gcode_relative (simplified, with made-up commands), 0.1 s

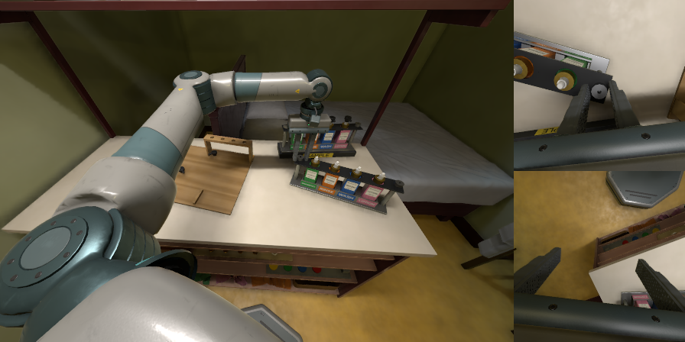R 438 -284 257, 0 0 -100, 0 100 0, 128. L 641 193 130, 0 0 -100, -57 82 0, 33. Base. Head 34 44. Camera 124 45 552, 59 40 -70, 56 -83 0

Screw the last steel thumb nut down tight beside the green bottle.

T2 G91 G1 X0.1 Y0.2 Z0.5 A0.0 B0.1 C12.4 S32.7
